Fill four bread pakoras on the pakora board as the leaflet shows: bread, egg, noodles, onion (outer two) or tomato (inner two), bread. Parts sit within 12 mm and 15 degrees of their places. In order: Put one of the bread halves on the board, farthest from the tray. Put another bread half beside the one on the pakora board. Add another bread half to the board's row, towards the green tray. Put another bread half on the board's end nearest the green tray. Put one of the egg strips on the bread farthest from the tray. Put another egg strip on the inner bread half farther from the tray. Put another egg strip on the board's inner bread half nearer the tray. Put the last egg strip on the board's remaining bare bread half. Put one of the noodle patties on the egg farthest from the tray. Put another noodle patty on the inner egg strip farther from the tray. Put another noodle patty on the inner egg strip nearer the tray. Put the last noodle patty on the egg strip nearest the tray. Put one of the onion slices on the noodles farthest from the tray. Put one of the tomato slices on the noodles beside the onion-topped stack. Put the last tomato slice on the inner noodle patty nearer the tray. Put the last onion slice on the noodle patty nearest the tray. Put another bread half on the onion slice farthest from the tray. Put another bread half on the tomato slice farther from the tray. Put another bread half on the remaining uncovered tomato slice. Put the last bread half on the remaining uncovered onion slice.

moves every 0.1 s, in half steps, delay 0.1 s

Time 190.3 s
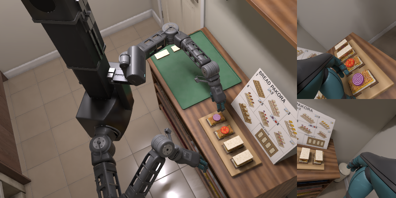C557 R506819364500600501598500481096t515488623i521606624m504606625r487607622e427810307 L545871471500600502460499591056t515487625i523416625m506416625r490460566e483823569

L463502610
L463502612
L461502611
L461502611
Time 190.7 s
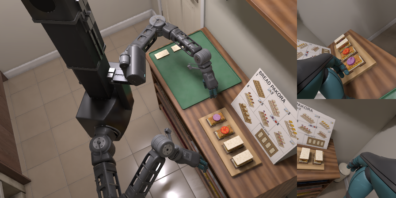C557 R506819364500600501598500481096t515488623i521606624m504606625r487607622e427809307 L537871494500600502460499591059t515490624i523416625m506416625r490460566e464818581

L461504611
L463506610
L463506610498498501500
L463506610e413478514
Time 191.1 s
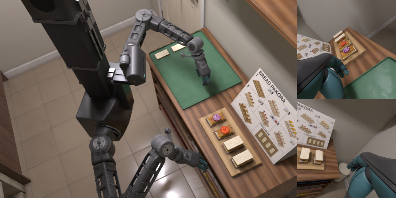C557 R506819364500600501598500481096t515488623i521606624m504606625r487607622e427810307 L530872514500600502460499591059t515490624i523416625m506416625r490460566e449813586

L461508613
L463508610
L461510611
L463510612
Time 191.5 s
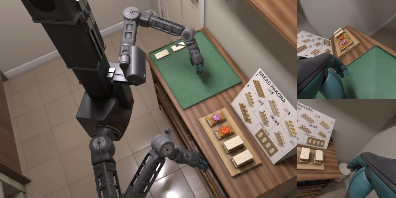C557 R506819364500600501598500481096t515488623i521606624m504606625r487607622e427810307 L521873539500600500459500591059t515490624i523416625m506416625r490460566e429807588

L461512613
L463514610
L462516608e462500495
L463518610500498500500e471504496
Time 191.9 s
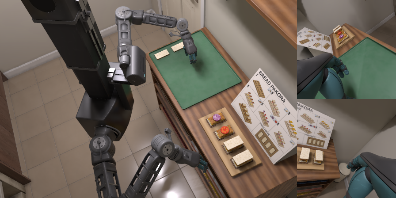C557 R506819364500600501598500481096t515488623i521606624m504606625r487607622e427810307 L513876562500600500459500591059t515490624i523416625m506416625r490460566e419806587

L463520610e475506497
L463524610e487508499
L464528608
L463534606
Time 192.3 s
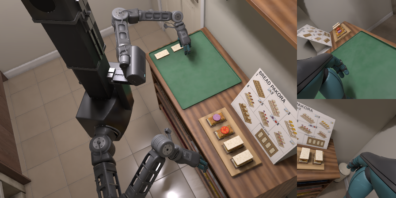C557 R506819364500600501598500481096t515488623i521606624m504606625r487607622e427809307 L505880584500600500458500591059t515490624i523416625m506416625r490460566e416808587

L467540594
L475548576
L484546549
L492538524
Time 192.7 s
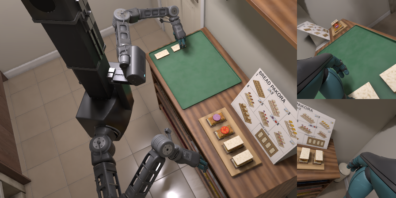C557 R506819364500600501598500481096t515488623i521606624m504606625r487607622e427809307 L499887601500600500458500591059t515490624i523416625m506416625r490460566e418810587

L497524508
L501512502
hold
L500500500
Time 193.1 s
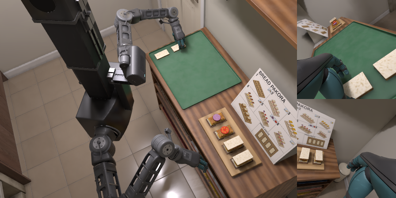C557 R506819364500600500598500481096t515488623i521606624m504606625r487607622e427809307 L498893604500600500458500591059t515490624i523416625m506416625r490460566e420811588

hold
hold
hold
L500516500500498500500
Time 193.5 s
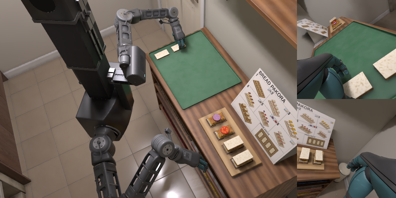C557 R506819364500600500598500481096t515488623i521606624m504606625r487607622e427809307 L498893604500600500458500591059t515490624i523416625m506416625r490460566e420811588

L500530500t500495500i500505500m500505500
L499532498
L502522499i500505500m500505500
L502512499t500496500i500505500m500505500
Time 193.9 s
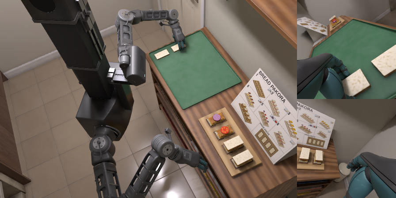C557 R506819364500600500598500481096t515488623i521606624m504606625r487607622e427809307 L498898604500600500457500591050t515485624i523421625m506421625r490460566e422812588

L500504500t500496500
Li500501500m500501500r500500499
Lt500492499i500502499m500502499r500500497
Lt500488498i500504499m500503499
Lr500500497
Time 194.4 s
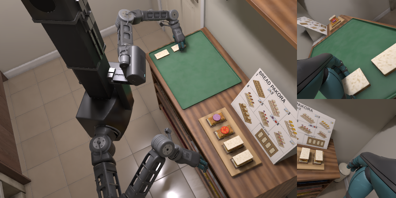C557 R506819364500600501598500481096t515488623i521606624m504606625r487607622e427809307 L499898604500600501457499590047t515485625i523423625m506423625r490460565e422812588

L499500498t500488498i500506499m500506499r500500497
L499492498i500507500r500500497
L499480498t501490499m500507499r500500497
L502464489m500506499r500499497
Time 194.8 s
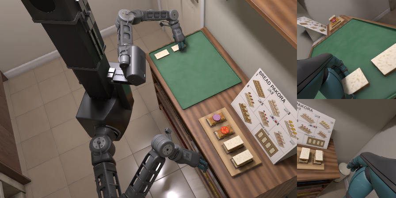C557 R506819364500600500598500481096t515488623i521606624m504606625r487607622e427809307 L498898604500600500457500591043t515482624i524424625m506424625r490460561e422812588

L510452469
L520448441t501492499i499503499m500503499r500499498
L529452418t501495500i499502500m500502500r500499498
L534460402t500497500i500501500m500501500r500499499
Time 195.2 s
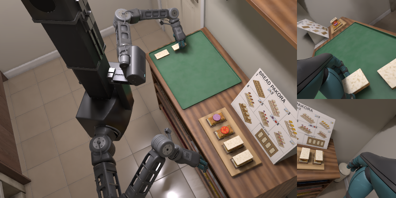C557 R506819364500600501598500481096t515488623i521606624m504606625r487607622e427809307 L500890598500600501457499590040t515481624i524425625m506425625r490459558e418810587

L535468395t500499500i500501500m501500500r500500501
L536474392498502501500r500500503
L536478392t500500499i500500499m499500500r500501504
L536482392m499500500
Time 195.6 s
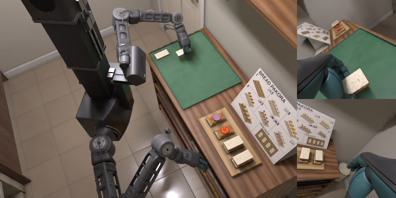C557 R506819364500600500598500481096t515488623i521606624m504606625r487607622e427809307 L508882574499600501458499591043t515482624i524425625m507424625r490458559e418807587

L536484392t500498500r500501503
L536486390t501494500i500503500m500503499r500500501
L537488390t501489499i499505500m500505499r500499498
L538490392500502500500i499506500r500500497
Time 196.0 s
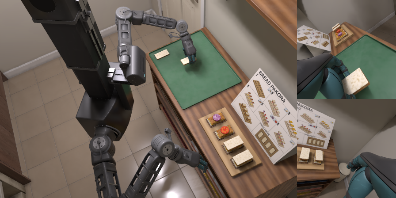C557 R506819364500600500598500481096t515488623i521606624m504606625r487607622e427809307 L515879555499600500458499591043t516482624i524424625m506424625r490459562e423807588

L536492392t501489499m500506499r500500497
L536492392t500491499m500505499r500499497
L536492390t500493499i500504499m500503499r500499498
L536494392t500496499i500503499r500499499
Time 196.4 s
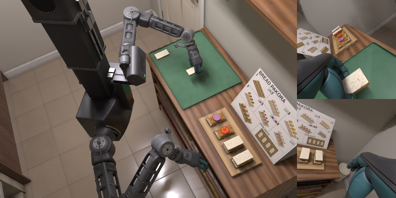C557 R506819364500600500598500481096t515488623i521606624m504606625r487607622e427809307 L523878530499600501459499591040t516481624i523425625m506425625r490458558e439810588

L537494390t500497500i500502500m500501500r500500501
L538496392499502498500t500498500i500501500r500501502
L536498390t500498500r500501503
L536498392t500498500i500501500m500501500r500501503
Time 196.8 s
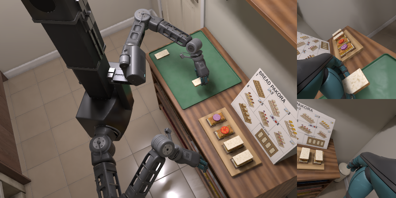C557 R506819364500600500598500481096t515488623i521606624m504606625r487607622e427809307 L530877511499600501459499591042t516482625i523425625m506425625r490458558e452814586

L536498392t500499500r500501503e594524460
L538500392i500501500r500500503e593524452
L538500392m501500500r500500502e592524444
L536504390r500500502e589524436
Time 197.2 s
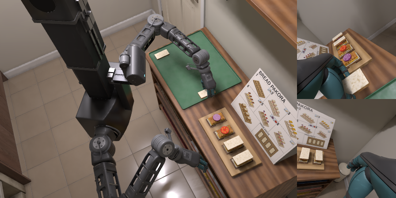C557 R506819364500600500598500481096t515488623i521606624m504606625r487607622e427809307 L539877486499600501460499591043t515483625i524425625m506425625r490459563e475822575

L537502390499502498500e585518431
L538504392m500501500
L536506392i500501500
L535508395t501497500
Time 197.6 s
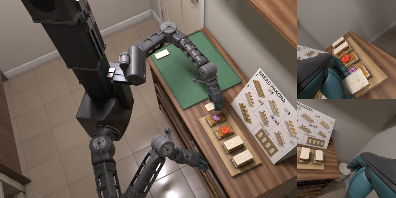C557 R506819364500600500598500481096t515488623i521606624m504606625r487607622e427810307 L546878464500600501460499592044t515483625i524425625m507424626r490459564e492825560

L534510397t501497499
L533512406r500500499
L528514417
L522518434t500494500i500503500m499503499e530506437
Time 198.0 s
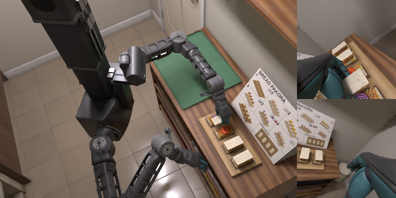C557 R506819364500600500598500481096t515488623i521606624m504606625r487607622e427810307 L552879445499600501460499592044t516483624i524424626m507424626r490459564e501828546

L516522451t500492499i499504499m499504498r500500498e520506452
L512522470t500491499r500500497e510508470
L506520487t500493499m500503499e505506485
L501514497i500503500r500499497e502502495
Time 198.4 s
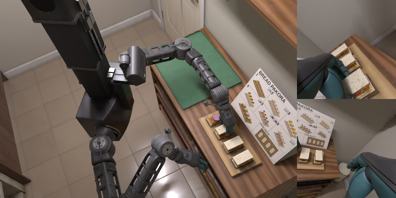C557 R506819364500600500598500481096t515488623i521606624m504606625r487607622e427809307 L556884434500600501460499592042t516482624i523425625m506425625r490459561e506830535

Lt500493499e500502500
hold
L500500500
Lt500495500
